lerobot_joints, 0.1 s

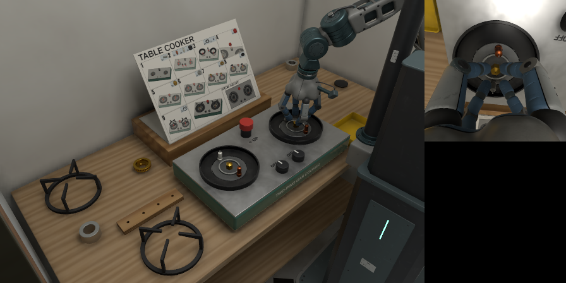R joints -49 -92 22 105 6 51 -2, -118 390 126, 1 7 -100, -75 66 3, 29, tips 0 -24 158, 24 0 158, 0 24 157, -24 0 157. Torso joints 587. Base. Camera -986 -129 832, 52 56 -64, 72 -69 -2
{"j1.pos": -49.1, "j2.pos": -91.6, "j3.pos": 21.7, "j4.pos": 105.0, "j5.pos": 5.6, "j6.pos": 51.3, "j7.pos": -2.1, "grip.pos": 18, "thumb_x.pos": 0.0, "thumb_y.pos": -24.2, "thumb_z.pos": 157.7, "index_x.pos": 24.4, "index_y.pos": 0.0, "index_z.pos": 157.6, "middle_x.pos": 0.0, "middle_y.pos": 23.9, "middle_z.pos": 157.3, "ring_x.pos": -23.9, "ring_y.pos": 0.0, "ring_z.pos": 157.1, "t1.pos": 586.9, "forward.pos": 0.0, "left.pos": 0.0, "turn_left.pos": 0.0}

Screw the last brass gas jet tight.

{"j1.pos": -49.7, "j2.pos": -91.1, "j3.pos": 19.4, "j4.pos": 103.6, "j5.pos": 6.1, "j6.pos": 55.2, "j7.pos": -2.7, "grip.pos": 18, "thumb_x.pos": 0.0, "thumb_y.pos": -24.1, "thumb_z.pos": 157.7, "index_x.pos": 24.2, "index_y.pos": 0.0, "index_z.pos": 157.6, "middle_x.pos": 0.0, "middle_y.pos": 24.0, "middle_z.pos": 157.3, "ring_x.pos": -24.0, "ring_y.pos": 0.0, "ring_z.pos": 157.0, "t1.pos": 586.8, "forward.pos": -0.1, "left.pos": 0.0, "turn_left.pos": 0.0}
